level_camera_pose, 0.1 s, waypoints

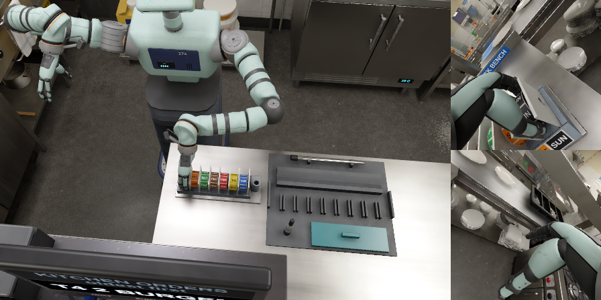R -509 886 730, 0 100 0, -45 0 -89, 81, tips 13 -10 103, 18 89 104, 3 90 105. L -139 1181 566, 0 100 0, 6 0 100, 52, tips 12 -6 105, 20 -70 105, 5 -71 105. Base. Camera 1249, 0 87 50, 100 0 0
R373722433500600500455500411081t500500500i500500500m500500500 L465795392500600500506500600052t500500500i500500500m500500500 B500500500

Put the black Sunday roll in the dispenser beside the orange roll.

L465797392500600500506500600037t501480498i498511499m500510499 B500499500
